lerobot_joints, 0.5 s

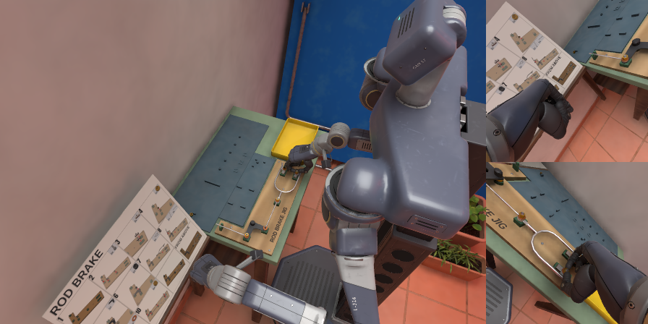R joints 1 -45 -3 130 5 -48 -11, 263 -163 22, 0 0 -100, 98 18 0, 1, tips 16 35 106, 18 56 109, 7 45 63, -10 43 56, -22 42 51. L joints -66 -50 77 111 66 -60 -29, 361 338 66, 0 0 -100, -90 43 1, 0, tips 21 -44 80, 18 -47 124, 6 -44 74, -10 -40 66, -22 -39 60. Torso joints 657. Base. Camera 138 635 1005, 26 -59 -76, -92 -39 0
{"right_j1.pos": 0.6, "right_j2.pos": -45.4, "right_j3.pos": -3.2, "right_j4.pos": 130.3, "right_j5.pos": 4.8, "right_j6.pos": -48.3, "right_j7.pos": -11.3, "right_grip.pos": 1, "right_thumb_x.pos": 15.9, "right_thumb_y.pos": 34.9, "right_thumb_z.pos": 106.2, "right_index_x.pos": 18.5, "right_index_y.pos": 56.5, "right_index_z.pos": 108.6, "right_middle_x.pos": 6.7, "right_middle_y.pos": 45.1, "right_middle_z.pos": 62.9, "right_ring_x.pos": -10.1, "right_ring_y.pos": 42.5, "right_ring_z.pos": 56.0, "right_little_x.pos": -21.8, "right_little_y.pos": 41.7, "right_little_z.pos": 51.1, "left_j1.pos": -66.0, "left_j2.pos": -50.3, "left_j3.pos": 76.5, "left_j4.pos": 110.6, "left_j5.pos": 65.6, "left_j6.pos": -60.4, "left_j7.pos": -29.4, "left_grip.pos": 0, "left_thumb_x.pos": 21.0, "left_thumb_y.pos": -44.3, "left_thumb_z.pos": 80.2, "left_index_x.pos": 17.7, "left_index_y.pos": -47.0, "left_index_z.pos": 124.3, "left_middle_x.pos": 5.8, "left_middle_y.pos": -43.6, "left_middle_z.pos": 74.3, "left_ring_x.pos": -9.9, "left_ring_y.pos": -40.2, "left_ring_z.pos": 66.2, "left_little_x.pos": -22.2, "left_little_y.pos": -38.5, "left_little_z.pos": 59.7, "t1.pos": 657.4, "forward.pos": 0.0, "left.pos": 0.0, "turn_left.pos": 0.0}

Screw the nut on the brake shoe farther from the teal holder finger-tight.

{"right_j1.pos": 0.6, "right_j2.pos": -45.3, "right_j3.pos": -3.2, "right_j4.pos": 130.1, "right_j5.pos": 4.8, "right_j6.pos": -48.4, "right_j7.pos": -11.4, "right_grip.pos": 10, "right_thumb_x.pos": 16.4, "right_thumb_y.pos": 29.1, "right_thumb_z.pos": 106.7, "right_index_x.pos": 17.3, "right_index_y.pos": 64.9, "right_index_z.pos": 107.4, "right_middle_x.pos": 6.7, "right_middle_y.pos": 44.5, "right_middle_z.pos": 69.4, "right_ring_x.pos": -10.0, "right_ring_y.pos": 41.0, "right_ring_z.pos": 61.7, "right_little_x.pos": -21.3, "right_little_y.pos": 39.0, "right_little_z.pos": 55.3, "left_j1.pos": -66.0, "left_j2.pos": -50.3, "left_j3.pos": 76.5, "left_j4.pos": 110.6, "left_j5.pos": 65.6, "left_j6.pos": -60.4, "left_j7.pos": -29.3, "left_grip.pos": 0, "left_thumb_x.pos": 20.9, "left_thumb_y.pos": -44.1, "left_thumb_z.pos": 80.4, "left_index_x.pos": 17.6, "left_index_y.pos": -47.6, "left_index_z.pos": 124.8, "left_middle_x.pos": 5.8, "left_middle_y.pos": -43.5, "left_middle_z.pos": 74.2, "left_ring_x.pos": -9.9, "left_ring_y.pos": -40.2, "left_ring_z.pos": 66.2, "left_little_x.pos": -21.9, "left_little_y.pos": -38.5, "left_little_z.pos": 59.9, "t1.pos": 657.3, "forward.pos": -0.2, "left.pos": -0.2, "turn_left.pos": 0.0}
